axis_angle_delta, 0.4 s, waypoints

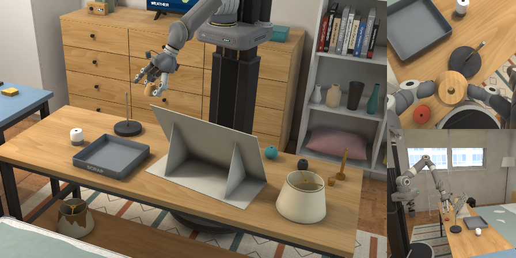R 528 -31 200, 42 -25 -87, -46 -89 3, 46, tips 0 -37 162, 30 99 175, 0 33 160, -30 100 175. Base. Camera 1821 1106 940, -72 -51 -47, -59 81 3

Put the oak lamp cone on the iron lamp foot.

position: 1.0 -5.7 1.6; rotation: -0.13 -0.04 0.99 4.4; gripper: 3.1; thumb: 0.0 1.1 -0.4; index: 0.0 0.0 0.0; middle: 0.0 -1.7 -0.7; ring: 0.0 0.0 0.0
base: 0.0 0.0 0.0
